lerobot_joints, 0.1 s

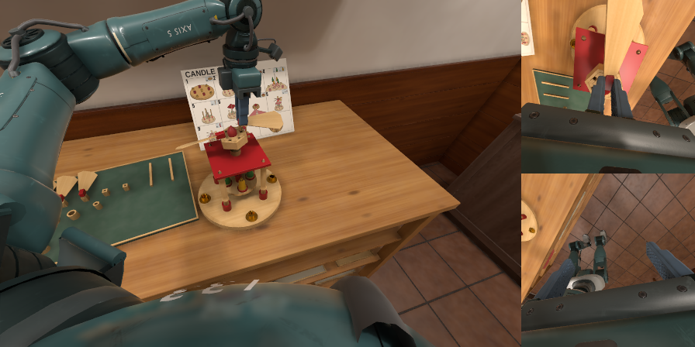R joints -16 142 43 83 -40 107 -151, 387 -286 535, 0 0 -100, 0 -100 0, 110. L joints 99 44 -87 88 -84 103 -1, 499 246 288, -4 4 -100, -71 -70 0, 11. Torso joints 447. Base. Head 23 46. Camera 104 31 556, 64 27 -72, 39 -92 0
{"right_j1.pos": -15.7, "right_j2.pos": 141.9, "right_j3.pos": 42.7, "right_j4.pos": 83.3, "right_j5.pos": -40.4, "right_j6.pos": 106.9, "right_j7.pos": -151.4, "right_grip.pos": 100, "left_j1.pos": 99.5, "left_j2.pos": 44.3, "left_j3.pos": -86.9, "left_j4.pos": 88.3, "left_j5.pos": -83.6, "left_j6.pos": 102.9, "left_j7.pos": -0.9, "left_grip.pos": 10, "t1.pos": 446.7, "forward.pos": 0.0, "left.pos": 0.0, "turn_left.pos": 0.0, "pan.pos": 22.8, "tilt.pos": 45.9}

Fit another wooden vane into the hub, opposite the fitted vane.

{"right_j1.pos": -15.7, "right_j2.pos": 141.9, "right_j3.pos": 42.7, "right_j4.pos": 83.3, "right_j5.pos": -40.4, "right_j6.pos": 106.9, "right_j7.pos": -151.4, "right_grip.pos": 100, "left_j1.pos": 99.1, "left_j2.pos": 44.1, "left_j3.pos": -87.0, "left_j4.pos": 87.8, "left_j5.pos": -83.4, "left_j6.pos": 102.8, "left_j7.pos": -1.2, "left_grip.pos": 5, "t1.pos": 446.7, "forward.pos": 0.1, "left.pos": 0.0, "turn_left.pos": 0.0, "pan.pos": 22.7, "tilt.pos": 45.8}
